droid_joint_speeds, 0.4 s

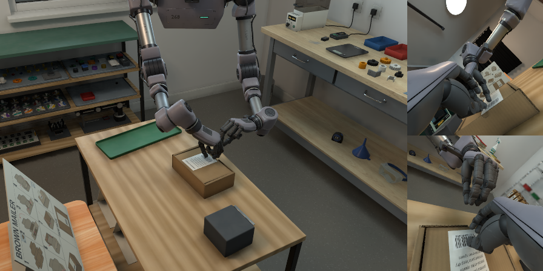R joints 34 -11 49 -149 77 96, 551 48 863, 0 5 -100, 10 99 5, 15, tips 15 32 124, 22 62 125, 5 62 125, -11 40 66, -27 38 60. L joints 7 8 65 -76 64 69, 508 102 895, 41 -65 -64, -29 58 -77, 16, tips 16 -31 124, 22 -62 125, 5 -62 125, -11 -40 66, -27 -38 59. Torso joints 518. Base. Camera 1758 -143 1742, -83 11 -54, 10 99 4

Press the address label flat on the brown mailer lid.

[0.00, 0.00, -0.09, 0.01, -0.08, -0.05, 0.84, 0.000, 0.000, 0.000, 0.000, 0.000, 0.000, 0.000, 0.000, 0.000, 0.000, 0.000, 0.000, 0.000, 0.000, 0.000, -0.01, 0.01, 0.01, 0.00, 0.00, 0.00, 0.83, 0.000, 0.000, 0.000, 0.000, 0.000, 0.000, 0.000, 0.000, 0.000, 0.000, 0.000, 0.000, 0.000, 0.000, 0.000, -0.001, 0.000, 0.000, 0.000]
